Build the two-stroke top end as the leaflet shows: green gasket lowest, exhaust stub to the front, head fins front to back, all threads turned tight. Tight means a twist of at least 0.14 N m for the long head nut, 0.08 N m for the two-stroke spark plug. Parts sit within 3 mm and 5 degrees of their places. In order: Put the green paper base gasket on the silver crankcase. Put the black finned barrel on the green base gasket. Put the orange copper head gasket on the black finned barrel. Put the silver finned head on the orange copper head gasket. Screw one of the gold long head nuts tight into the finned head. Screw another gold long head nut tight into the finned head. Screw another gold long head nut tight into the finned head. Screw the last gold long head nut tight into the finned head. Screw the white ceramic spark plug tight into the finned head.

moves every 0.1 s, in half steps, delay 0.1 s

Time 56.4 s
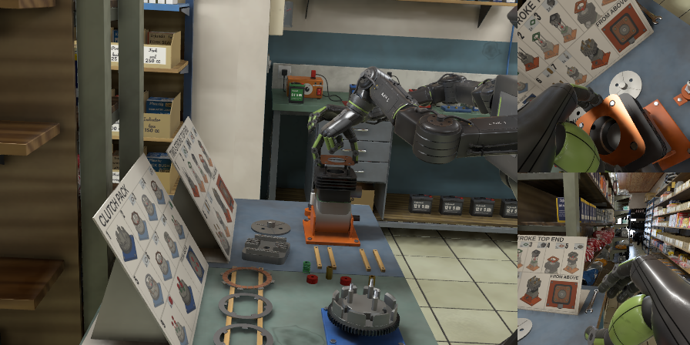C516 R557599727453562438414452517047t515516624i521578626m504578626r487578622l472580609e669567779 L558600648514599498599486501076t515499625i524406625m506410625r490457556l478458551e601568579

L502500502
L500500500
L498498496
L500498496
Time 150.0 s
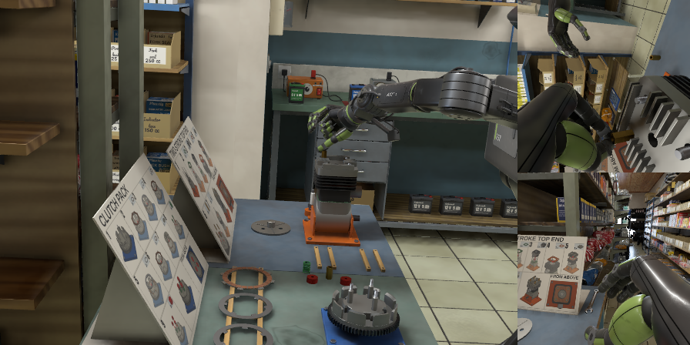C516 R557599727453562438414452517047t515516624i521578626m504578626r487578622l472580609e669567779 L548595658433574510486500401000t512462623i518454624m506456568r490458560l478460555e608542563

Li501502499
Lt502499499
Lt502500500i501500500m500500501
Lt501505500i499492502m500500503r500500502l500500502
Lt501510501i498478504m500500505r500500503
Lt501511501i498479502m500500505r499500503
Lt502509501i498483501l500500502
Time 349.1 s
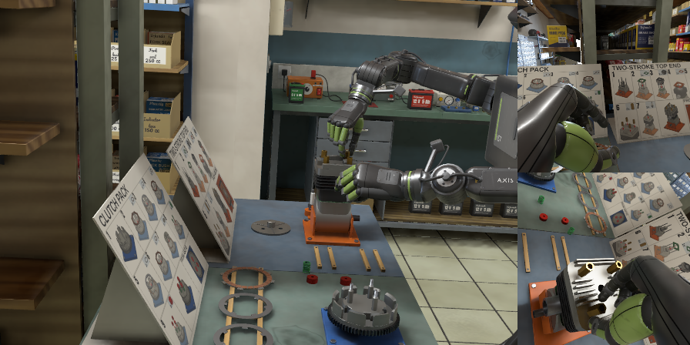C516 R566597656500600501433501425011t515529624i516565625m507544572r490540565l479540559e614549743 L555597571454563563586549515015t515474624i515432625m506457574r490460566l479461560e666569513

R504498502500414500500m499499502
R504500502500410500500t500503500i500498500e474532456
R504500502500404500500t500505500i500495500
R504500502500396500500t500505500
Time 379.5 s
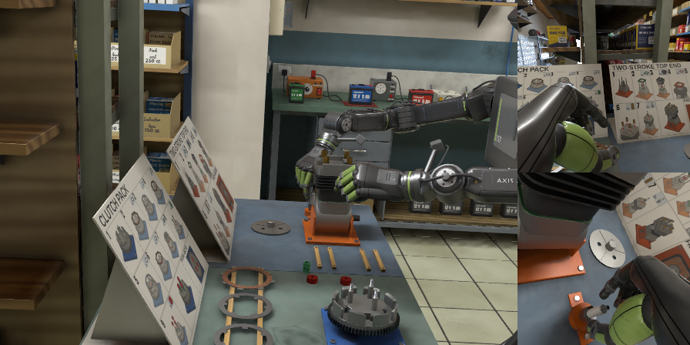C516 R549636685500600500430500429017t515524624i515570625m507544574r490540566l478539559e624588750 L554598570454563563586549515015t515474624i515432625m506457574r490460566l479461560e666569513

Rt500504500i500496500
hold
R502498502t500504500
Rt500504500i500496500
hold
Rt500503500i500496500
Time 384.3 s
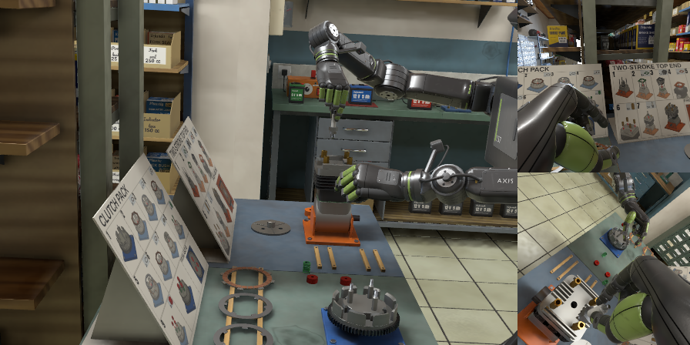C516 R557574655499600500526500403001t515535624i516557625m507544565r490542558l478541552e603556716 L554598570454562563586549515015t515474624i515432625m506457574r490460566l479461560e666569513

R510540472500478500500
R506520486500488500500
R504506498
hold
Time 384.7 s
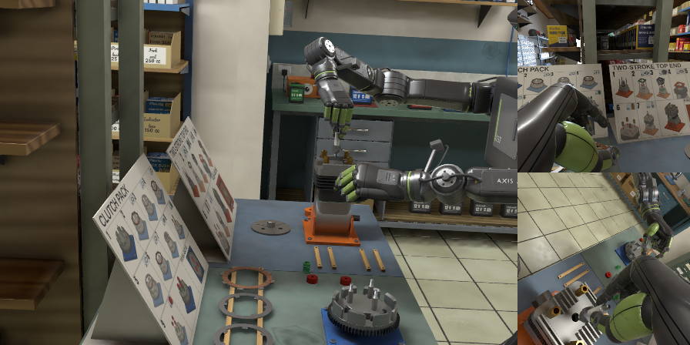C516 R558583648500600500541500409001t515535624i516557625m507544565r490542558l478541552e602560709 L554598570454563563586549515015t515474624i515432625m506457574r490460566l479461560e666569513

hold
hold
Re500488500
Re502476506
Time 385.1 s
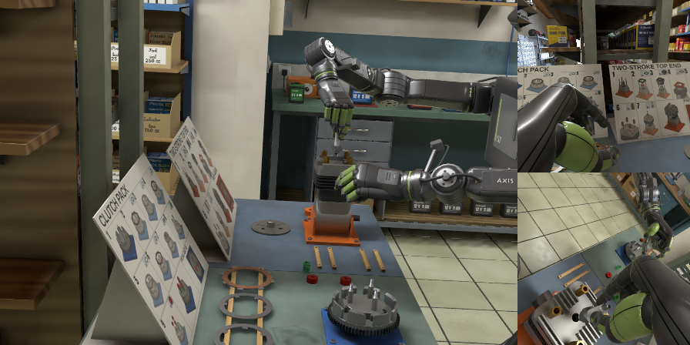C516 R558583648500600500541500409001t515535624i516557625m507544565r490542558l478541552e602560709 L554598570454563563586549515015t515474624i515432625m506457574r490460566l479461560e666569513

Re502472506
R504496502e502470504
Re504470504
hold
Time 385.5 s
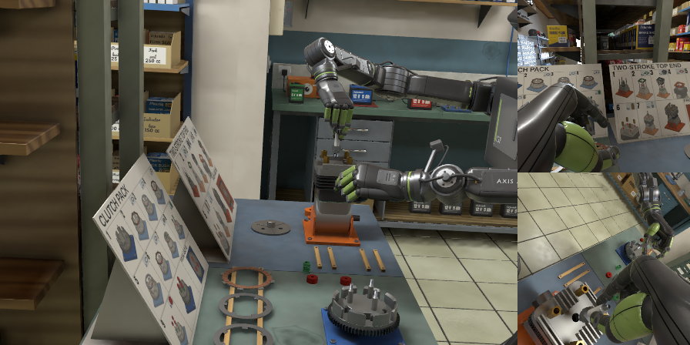C516 R558584648500600500541500409001t515535624i516557625m507544565r490542558l478541552e602555712 L554598570454563563586549515015t515474624i515432625m506457574r490460566l479461560e666569513

R502498504
hold
hold
hold
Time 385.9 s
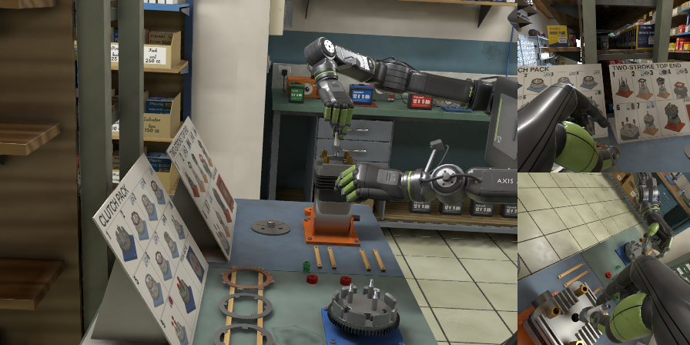C516 R558583648500600500541500409001t515535624i516557625m507544565r490542558l478541552e603552712 L554598570454563563586549515015t515474624i515432625m506457574r490460566l479461560e666569513

R504498502498500500500
R506500504496500500500
R506502504496500500500
R506506506496500500500
R506508504496500500500
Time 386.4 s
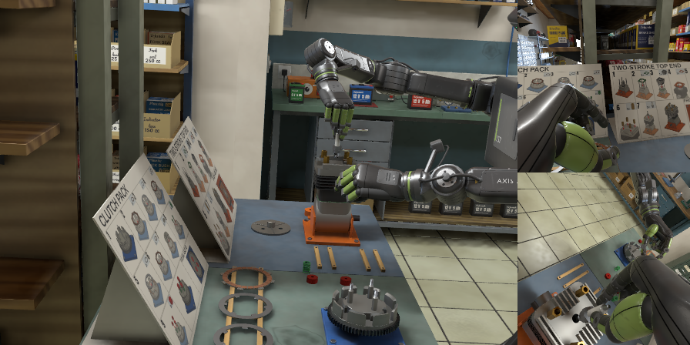C516 R559584648500600498541498409001t515535624i516557625m507544565r490542558l478541552e603553714 L554598570454563563586549515015t515474624i515432625m506457574r490460566l479461560e666569513

R504510502e500504502
R502510502
R504508502
R504510502
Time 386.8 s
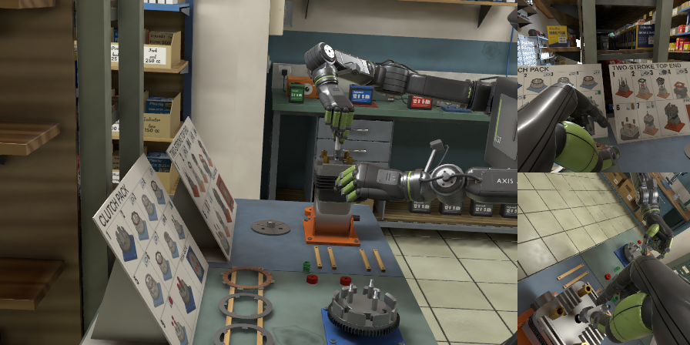C516 R559586648500600497541497409001t515535624i516557625m507544565r490542558l478541552e603555715 L554598570454563563586549515015t515474624i515432625m506457574r490460566l479461560e666569513

R502508504
R502508504
R502508502
R504508502
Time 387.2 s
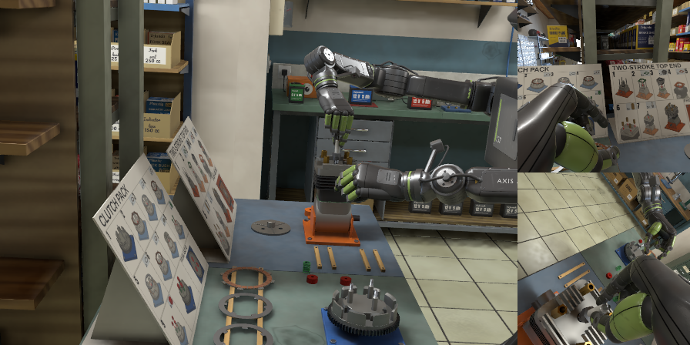C516 R559589649500600497541497409001t515535624i516557625m507544565r490542558l478541552e603556716 L554598570454563563586549515015t515474624i515432625m506457574r490460566l479461560e666569513

R504506502
R504506502
Rt500506499i501493498r500501500
hold
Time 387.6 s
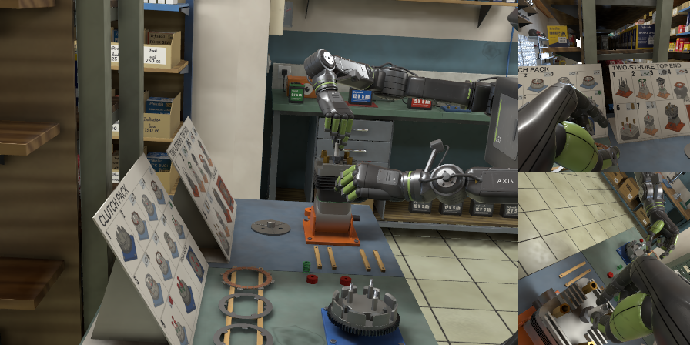C516 R559590648500600496541497409001t515535624i516557625m507544565r490542558l478541552e603557716 L554598570454563563586549515015t515474624i515432625m506457574r490460566l479461560e666569513

R502498502t501509498i501491497m500501499r500501499
Rt501509497l500500499
Rt501510497
Rm500500499r500501499
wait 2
R502498502504538500500t501507498i501493498
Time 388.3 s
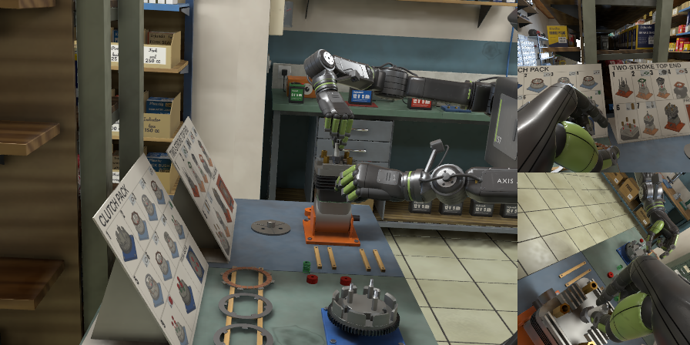C516 R559590648500600497541497409001t515535624i516557625m507545563r490543556l478541551e603557716 L554598570454563563586549515015t515474624i515432625m506457574r490460566l479461560e666569513

R500498500506578500500m500500501r500499500
R498496502504592500500e526480576
R498496504500592500500t501509497i502491497
R498496504498592502500t501510497i502489496
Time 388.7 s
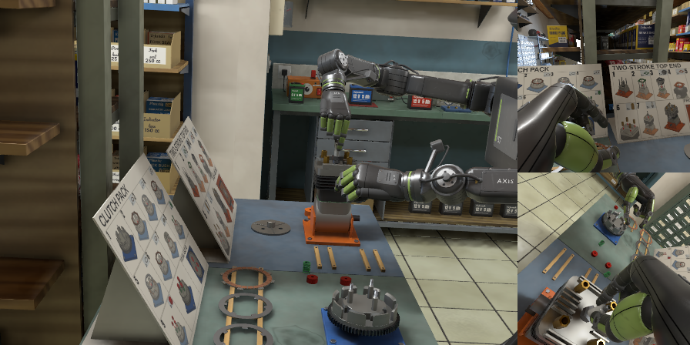C516 R559590648500600500506500400001t515535624i516557625m507545563r490543556l478541551e606555727 L554598570454562563586549515015t515474624i515432625m506457574r490460566l479461560e666569513

R498496504498590502500t501512496i502487495m500500499r500501500
R498496504500588502500t501514495i502486494
R498496504500588500500t501516495i502484494r500501499e510442490
R500496504498588500500
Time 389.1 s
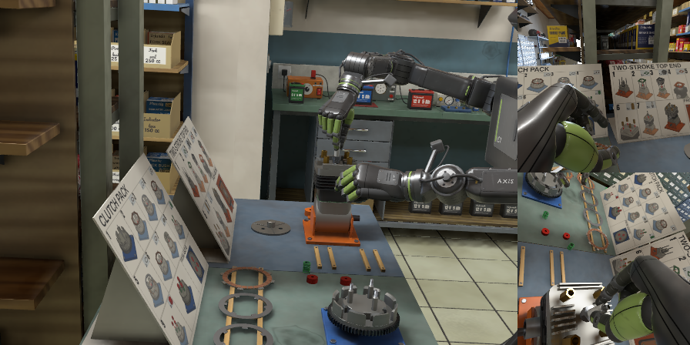C516 R559591648500600500437500422000t516536624i517557625m507545563r490543556l478541551e610546734 L555598570454562563586549515015t515474624i515432625m506457574r490460566l479461560e666569513

R500496506500592502500i502485494
R500496506500594500500
R500496506500594500500t501514495i502486494e490462428
R502496506500570500500t500506498i501494498
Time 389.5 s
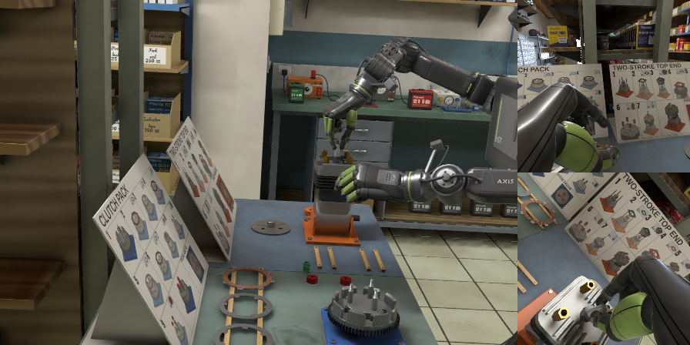C516 R559591648500600500402500478000t516536624i516557625m507545563r490543556l478541551e610537726 L554598570454562563586549515015t515474624i515432625m506457574r490460566l479461560e666570513

R504496506500536502500t499500500i500501500
R504496506500516500500t500498500i500503500
R504496506500508500500t500496500i499505500
R504498502500478500500t499495499i499506500m500500502r500499502l501499502
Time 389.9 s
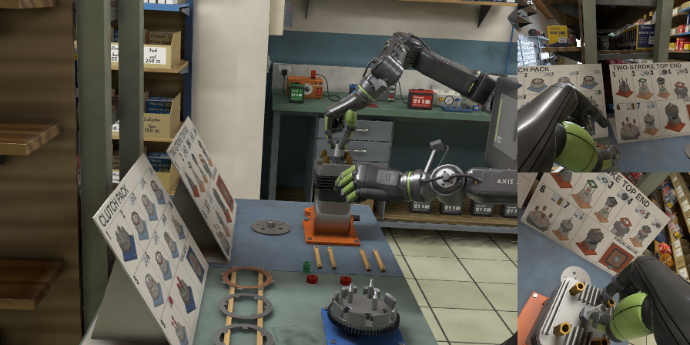C516 R558590648499600500401499513003t516534625i516559625m507545563r490543556l478541551e609533719 L554598570454563563586549515015t515474624i515432625m506457574r490460566l479461560e666569513

R502500498502440498500i499504500m500500504r500498506l500499503
R502500500502418498500t500499500m500499504r500499503l500499503e508526558
R502498502500410500500m499499507r500499506l501499506
R502498504498410500500t500501500m499500504r500499505
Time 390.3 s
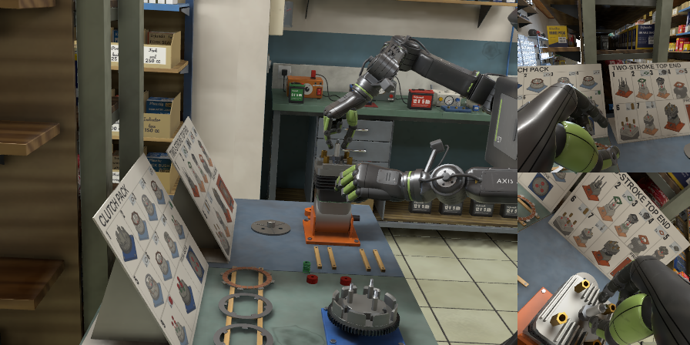C516 R558590648500600501401500486010t515529624i515564625m507545566r490542560l478540554e610536726 L554598570454563563586549515015t515474624i515432625m506457574r490460566l479461560e666569513

R502496502498414500500m500501504
R502496500498414500500m500500502
R502498500498414500500m500500502r500500501e490546502
R502500502498414500500m500500502
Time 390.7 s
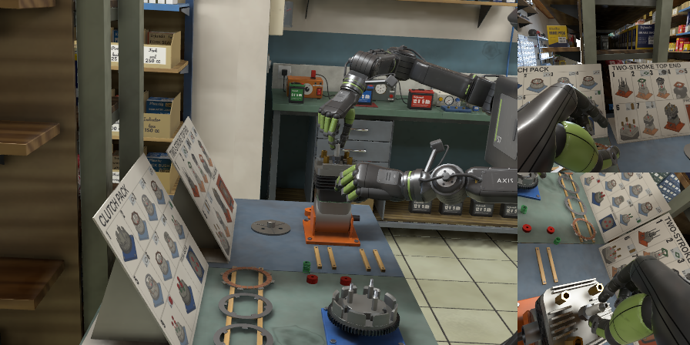C516 R558590648500600501436501424009t515530624i515564625m506544572r490541565l479539559e610545734 L554598571454563563586549515015t515474624i515432625m506457574r490460566l479461560e666569513

R504498502500412500500m500500502
R504500502500406500500t500504500i501495500
R504500502500396502500
R504498502500412502500t500504500i501495500e476508416
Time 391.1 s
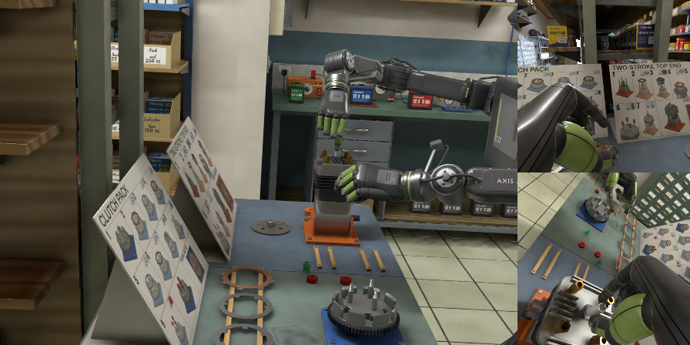C516 R558590648500600500496500400007t515531624i515563625m506544574r490541566l479539559e606555727 L554598570454563563586549515015t515474624i515432625m506457574r490460566l479461560e666569513

R504498500500450500500t499504500i500495500
R504498502500478500500t499499500i500495500
R504498504500488500500t500501500i500497500
R502498504500514500500t500507498i501494498m500500499
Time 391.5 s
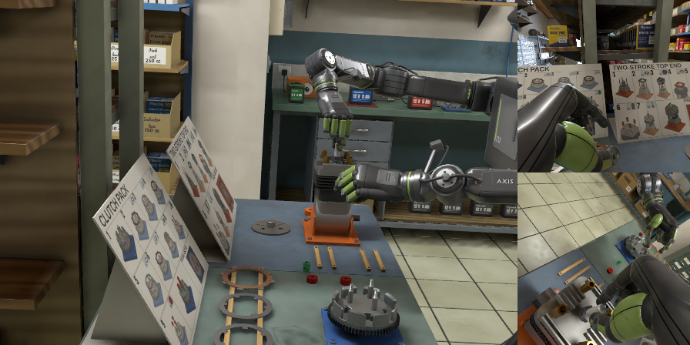C516 R559590648500600499538499408002t515533625i516558626m506544574r490541566l479539559e603556716 L554598570454562563586549515015t515474624i515432625m506457574r490460566l479461560e666569513

R500498504502556500500t501514496i502489495m500500497r500500497l500500498
R500498506502584502500t502517494i503485494e522488580
R502498504500592502500m500500497r500500497l501500497
R502496504498592502500i502485494m500500497r500500497e526462558
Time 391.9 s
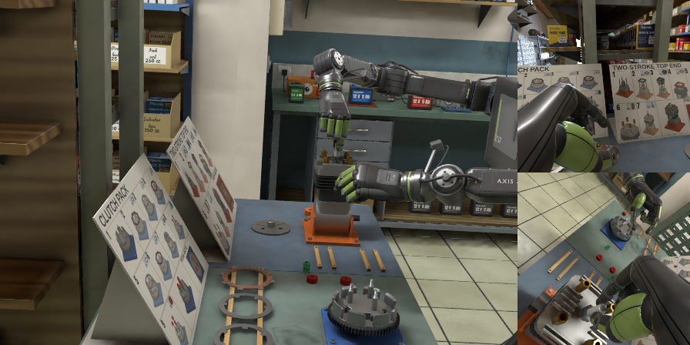C516 R558590648500600501515500401000t515535624i516557625m506544572r490541564l479539558e605555725 L554598570454563563586549515015t515474624i515432625m506457574r490460566l479461560e666569513

R502496502498588502500m500500497l501501498
R500496502498586502500t503513496m500500497r500500497l500500498
R500496504498586500500
R502496504498586500500t503514495m500500497r500501497l500500498e510442484
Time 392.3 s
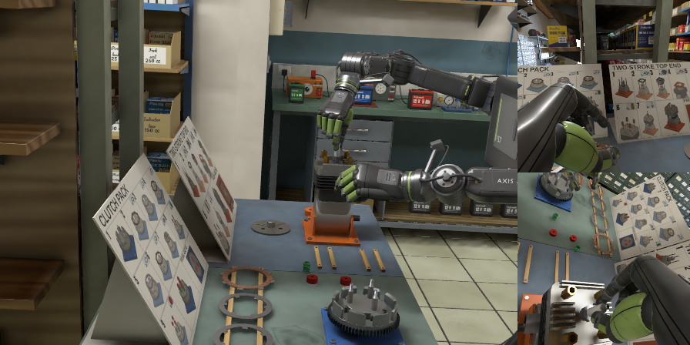C516 R559591648500600501444500417000t514535624i516557625m507544568r490541560l479540555e610546734 L554598570454562563586549515015t515474624i515432625m506457574r490460566l479461560e666569513

R502496504500590502500
R502496502500592502500m500500497r500501498l500501498
R502496502498594500500
R502496504498586500500t502510497i502489496e492468430
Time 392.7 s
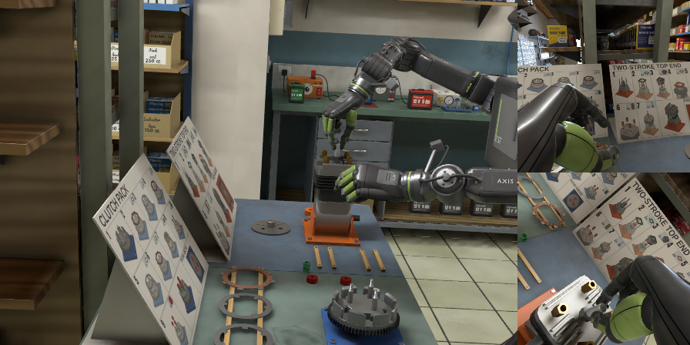C516 R558591648500600501405500468000t515535624i516557625m507544565r490541557l479540553e611535728 L554598570454562563586549515015t515474624i515432625m506457574r490460566l479461560e666569513

R504496502500556500500t501503499i501497499m500500501l500500501
R504494502500526500500t500499500i500502500r500500501l500499501
R504496504500512500500t500497500i499504500
R502496504500500500500t500496500i499504500
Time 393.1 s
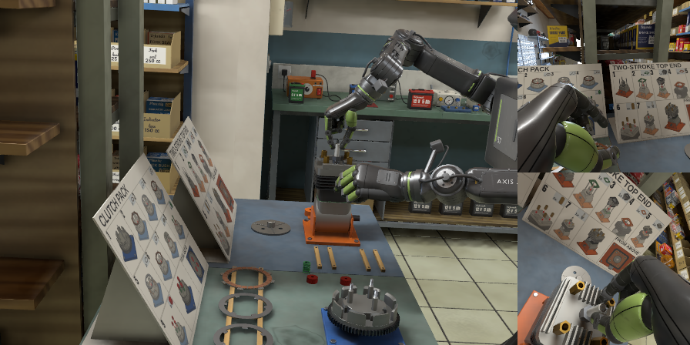C516 R558591648500600500401500511002t515534624i516558626m507544565r490542557l478540553e610531718 L554598570454563563586549515015t515474624i515432625m506457574r490460566l479461560e666570513

R502498502500464500500
R502500500500428500500i499503500m500500502r500500502l501500502
R502500502500414500500i500502500m500498504r500498503l501500504e506530562
R502498504500412500500m500498504r500497504l500499503
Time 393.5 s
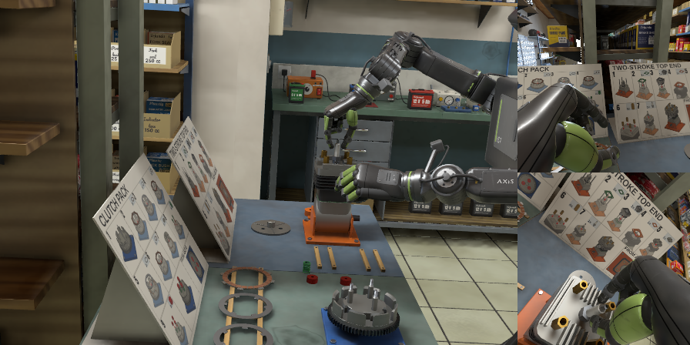C516 R558591648500600501401500487008t515530624i515562625m507544566r491541558l478540553e611534724 L554598570454562563586549515015t515474624i515432625m506457574r490460566l479461560e666570513

R502498502500412500500m500498504r500498503l500499503
R502500502500412500500m500500502l500500502
R502498502498414500500m500500502r500500502
R504498502498414500500m500500502l500500502
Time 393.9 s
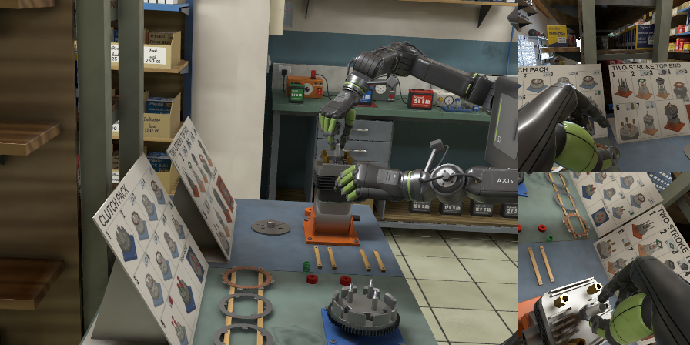C516 R558591648500600501429501430007t515530624i516564626m507542571r491539563l479539558e611542733 L554598571454563563586549515015t515474624i515432625m506457574r490460566l479461560e666569513

R504498502500412500500
R502500502500416500500m499501502r500501501e478538460
R502500500498444500500
R504498500498476502500r499501501
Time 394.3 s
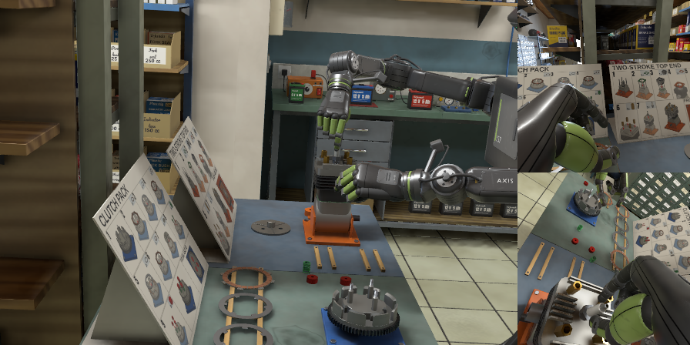C516 R558591648500600500484500401008t515530624i516564626m507542573r491539564l478539559e607552730 L554598570454563563586549515015t515474624i515432625m506457574r490460566l479461560e666569513

Rm500501501r499501501
hold
R502498504
hold
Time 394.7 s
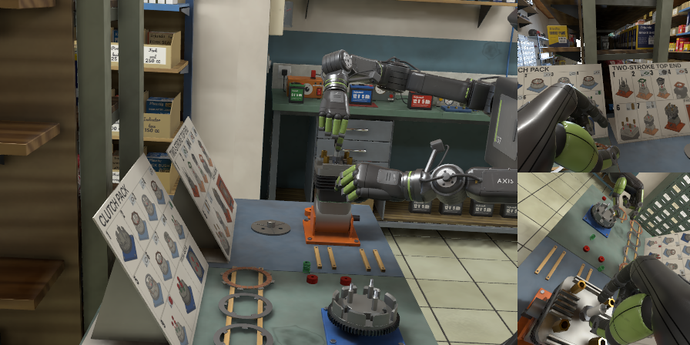C516 R559590648500600499494499400008t515530624i516564626m506543574r490540565l478539560e607553728 L555597570454563563586549515015t515474624i515432625m506457574r490460566l479461560e666569513

R500498502
hold
R502498504
hold
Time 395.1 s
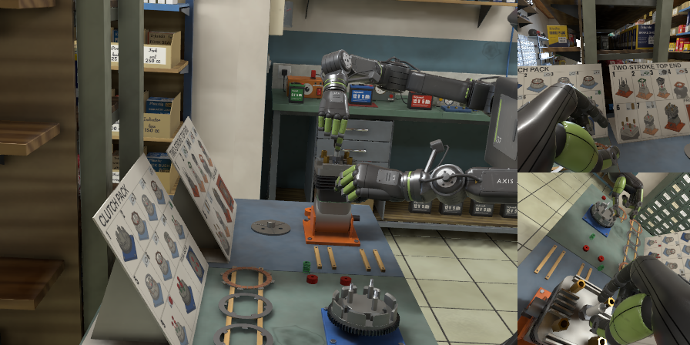C516 R558591648500600499494499400008t515530624i516564626m506543574r490540566l478539560e607553728 L554598570454563563586549515015t515474624i515432625m506457574r490460566l479461560e666569513

hold
hold
R504498500502478500500
R506498500502456500500t500504500i500495500
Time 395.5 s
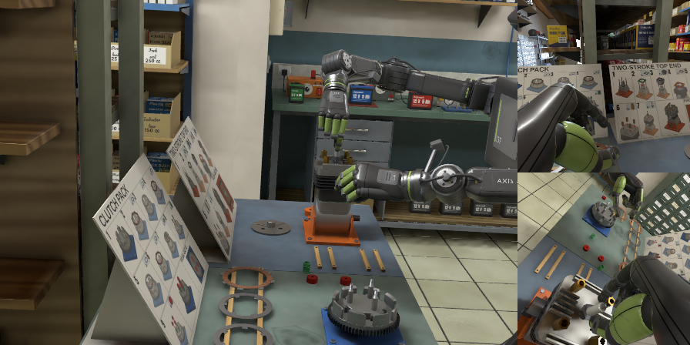C516 R558591648500600499494499400008t515530624i516564626m506543574r490540566l478539560e607554728 L554598570454563563586549515015t515474624i515432625m506457574r490460566l479461560e666569513

R506498498500446500500
R504498500500448500500t500504500i500494500
R504498502500462500500t500501500i500494500
R504498502500480500500t500499500i501494500
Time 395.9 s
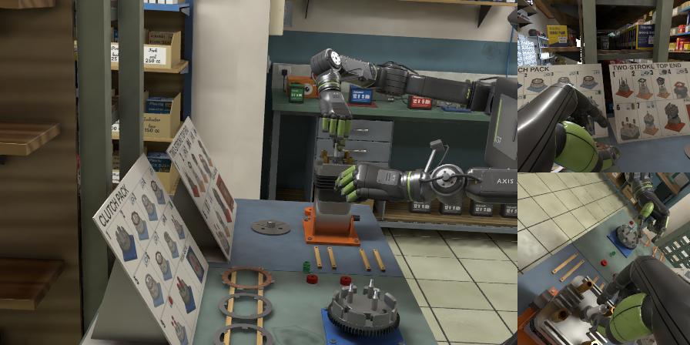C516 R559591648500600500529500404003t515533624i516559626m506543574r490540566l478539560e604556719 L554598570454563563586549515015t515474624i515432625m506457574r490460566l479461560e666569513

R504498502502490500500t500501500
R502498502502498500500t500507498i501493497m500500499e500492490
R500500504500534500500t501514496i502488495m500500497r500500497l501500497e508492534
R500498504500572500500t502518494i503485493
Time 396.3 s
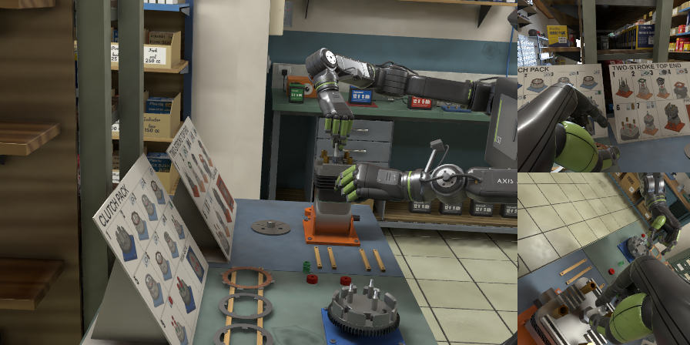C516 R559590648500600500539500408003t515532625i516556626m506543574r490540566l478539560e603555715 L554598570454563563586549515015t515474624i515432625m506457574r490460566l479461560e666569513

R502498506500590500500m500500497r500500497
R500498504498594502500m500500497r500500497l501501497e526468564
R500496504498590502500m500500497
R500496504498588502500t504514496m500500497r500500497l501501498
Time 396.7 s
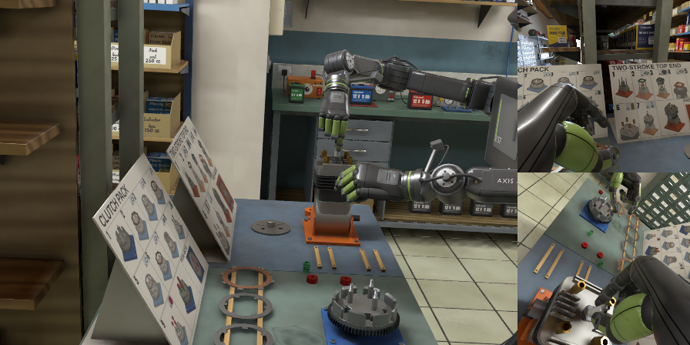C516 R559591648500600501489501401000t513535624i517556626m506544571r490540562l479539557e608551730 L554598570454563563586549515015t515474624i515432625m506457574r490460566l479461560e666569513

R500496504498586500500m500500497r500501497l500500498
R502496504498586500500e514440492
R502496504500588502500t505514495m500500497r500501498l500500498
R502496504500590502500
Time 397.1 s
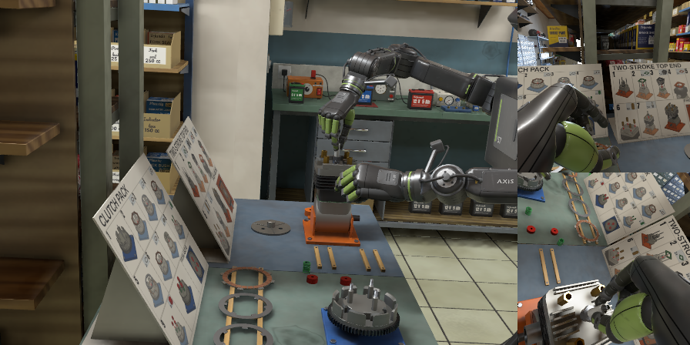C516 R559591648501600500426501433000t514535624i517556626m506544566r490541558l479540553e612540733 L554598570454562563586549515015t515474624i515432625m506457574r490460566l479461560e666569513

R502496504500592500500
R504496504500594500500t504513496m500501499r500501499l500501499e494460426
R504494504500574502500t502506498i500493497
R504494502500540502500t499500500i500501500m500500501r500500501l500500501
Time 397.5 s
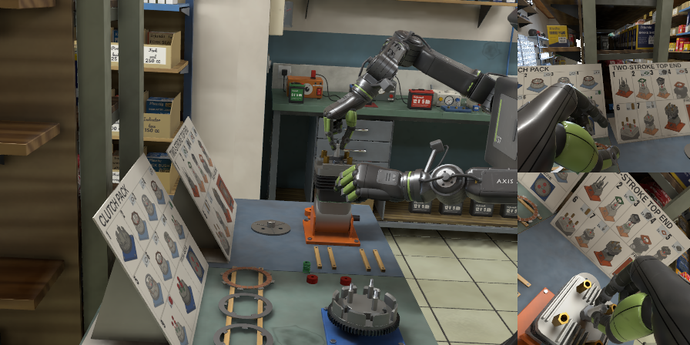C516 R558591648501600500400501494000t515535624i517556626m506544564r490541557l479540552e611531722 L554598570454563563586549515015t515474624i515432625m506457574r490460566l479461560e666569513

R504496504500516500500t500498500i500502500m500499501r500499501l500499501
R504496504500508500500t500496500i500503500
R504498504500484500500t500494500i499506500m500500502r500500502l500500502
R502498500502444498500t500497500i498506499m500498504r500500504l501498503
